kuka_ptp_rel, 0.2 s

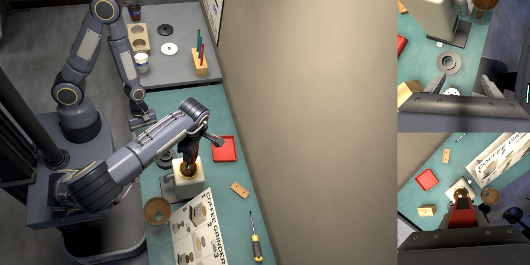R joints 8 25 38 90 -33 81 -109, 453 -143 378, 1 0 -100, -57 -82 0, 42. L joints -2 35 6 137 28 3 79, 313 68 148, 9 -43 -90, -98 -19 0, 84. Torso joints 576. Base. Camera 338 -600 1281, 15 50 -85, 98 -20 5

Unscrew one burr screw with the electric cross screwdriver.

R: PTP_REL {A1 0.03, A2 -0.08, A3 0.01, A4 0.03, A5 0.04, A6 0.01, A7 -0.03}
R: GRIP(32.1)
